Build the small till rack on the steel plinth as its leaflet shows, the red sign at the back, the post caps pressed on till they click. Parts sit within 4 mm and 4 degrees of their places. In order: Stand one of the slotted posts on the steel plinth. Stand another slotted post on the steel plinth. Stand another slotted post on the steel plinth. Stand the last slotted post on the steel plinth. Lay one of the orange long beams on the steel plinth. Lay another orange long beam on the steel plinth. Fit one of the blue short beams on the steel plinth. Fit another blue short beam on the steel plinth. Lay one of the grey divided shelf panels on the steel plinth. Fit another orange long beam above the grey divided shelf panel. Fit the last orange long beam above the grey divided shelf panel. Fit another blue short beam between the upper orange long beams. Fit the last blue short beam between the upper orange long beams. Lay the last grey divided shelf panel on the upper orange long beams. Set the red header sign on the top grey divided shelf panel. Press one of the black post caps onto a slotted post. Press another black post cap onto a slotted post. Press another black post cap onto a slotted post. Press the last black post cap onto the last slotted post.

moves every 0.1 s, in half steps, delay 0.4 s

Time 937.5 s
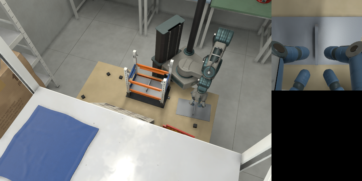C558 R596841433500600500451500587042t500469657i531500657m500530658r469500657e620725479

R500554500e478524464
R501546503e483522472
R498538499e487518480
R499532497e490520486
R502522501
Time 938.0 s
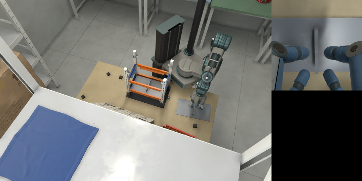C558 R596851432500600500451500587042t500469657i531500657m500530658r469500657e615727470

R502514501
R498508499
hold
hold
hold
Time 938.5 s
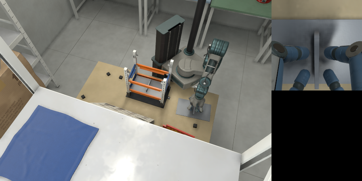C558 R596861432500600500451500587042t500469657i531500657m500530658r469500657e611733464

Rt500504501i495500500m500495500r504500500
hold
Rt500504500i495500500m500494500r504500500
Rt500506500i495500500m500494500r504500500
Rt500506500i495500500m500494500r504500500
Rt500505500i495500500m500494500r504500500
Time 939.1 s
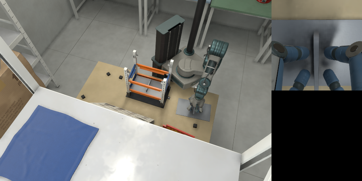C558 R596862432500600500451500587041t500470657i530500657m500530658r470500657e611733463

Rt500506500i495500500m500494500r504500500
Rt500506500i495500500m500494500r504500500
Rt500505500i495500500m500494500r504500500
Rt500501500i495500500m500494500r505500500
R500500500i495500500m500499499r505500500
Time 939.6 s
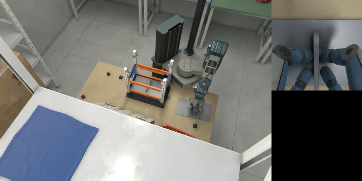C558 R596862432500600500451500587024t500478658i522500657m500521658r476500657e611733463

Ri499500500r505500500
Rt500505498i496500498m500493497r504500498
Rt500511495i487500493m500483492r512500494
Rt500516492i478500487m500475487r520500488
Rt500517490i476500485m500473484r522500486
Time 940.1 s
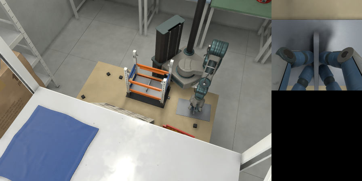C558 R596862432500600500451500587016t500482658i516500658m500516659r482500658e611733463

Rt500516491i478500486m500475485
Rr521500487
hold
R500490500
R500478500e510496528
R500470500500498500500e514494538
R500464500
R500470500
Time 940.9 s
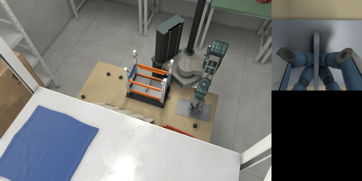C558 R596862432500600500451500587010t500484657i514500657m500514658r484500656e611733463

R500480500
R500490500
hold
hold
hold
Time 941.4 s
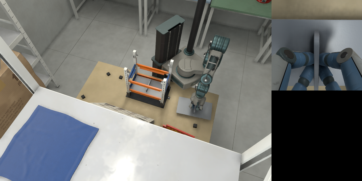C558 R596855432500600500450500587010t500484657i514500657m500514658r484500656e614731471

R492470497500508500500
R483438493500516500500
R477414492500518500500
R475402491500518500500
R472394489500516500500
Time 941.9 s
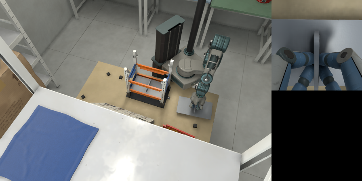C558 R596854432500600500450500587010t500484657i514500657m500514658r484500656e614731471

R472392489503516499500
R472392489503514499500
R470392487500514500500
R470392487500514500500
R473390487501514498500
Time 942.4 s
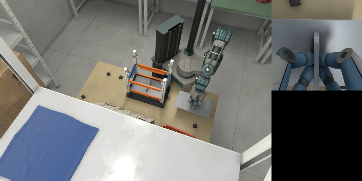C558 R590831430500600499464501593010t500484657i514500657m500514658r484500656e620726483

R474390485501516498500
R474390485502518501500
R473394482502522501500
R471398479501528498500
R456408480501536498500
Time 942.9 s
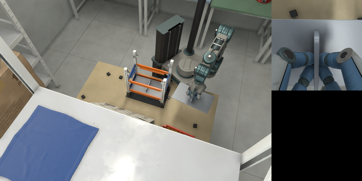C558 R583802427500600500476500597010t500484657i514500657m500514658r484500656e623725486

R438418485500540500500
R421432489500538500500
R412450492500534500500
R421478493501526498500
R440498496501516498500
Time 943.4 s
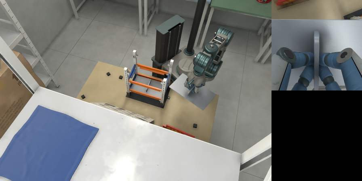C558 R574775423500600500500500600010t500484657i514500657m500514658r484500656e619725477

R469502499
R490500501499502502500
hold
hold
B500500501
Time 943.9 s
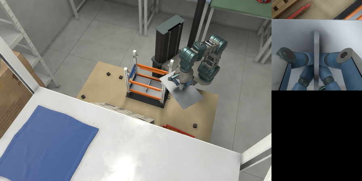C558 R555764420501600500528499596010t500484657i514500657m500514658r484500656e605726464

B492500503
B478500508
B464500507
B454501504
B447501507
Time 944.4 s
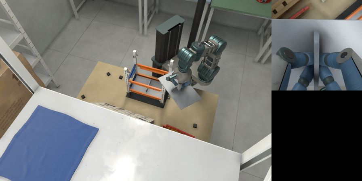C558 R553764420500600500528500596010t500484657i514500657m500514658r484500656e605726464

R500498500 B445501511
B449501512
B457501510
B468501508
B482501504
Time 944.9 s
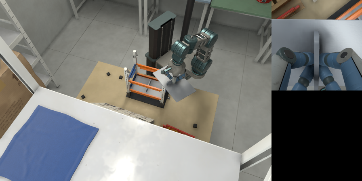C558 R545765435500600500523500597010t500484657i514500657m500514658r484500656e594726481

B492502504
B492501516
B484501536
R498496506 B475500552
Rt500514493i478501487m501475485r522501487 B470500560
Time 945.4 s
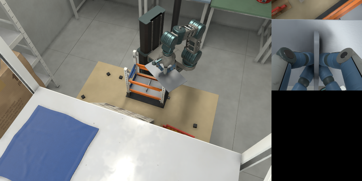C558 R534764450500600500519500598010t500484657i514500657m500514658r484500656e581726498

R500498500 B468499565
B467499565
R502498501 B470499560
B475500549
B482500535
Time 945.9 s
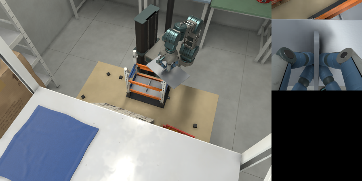C558 R539764456500600500505500600010t500484657i514500657m500514658r484500656e579726510

R499500497 B490501518
hold
hold
R500498500
hold
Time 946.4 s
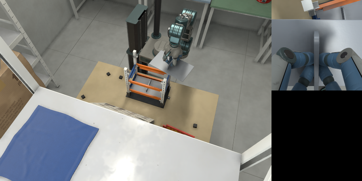C558 R546764466500600500484500599010t500484657i514500657m500514658r484500656e574726527

hold
hold
B500500500
hold
hold
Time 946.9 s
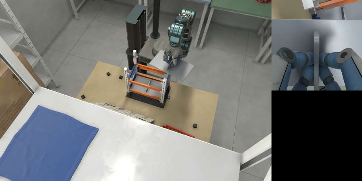C558 R546764467500600500484500599010t500484657i514500657m500514658r484500656e573726528

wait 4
R488494471
R474488437500502500500e464496438
R462486413e434494426
R451484403500504500500
R446480404499510497500
R448482411499514497500
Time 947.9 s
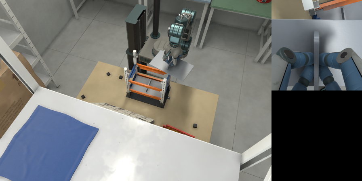C558 R545764465500600500484500599010t500484657i514500657m500514658r484500656e572726525

R449486433498520499500
R443488463498522499500
R435494508500520500500
R429504546500518500500m501476485r522501486
R442512577500512500500
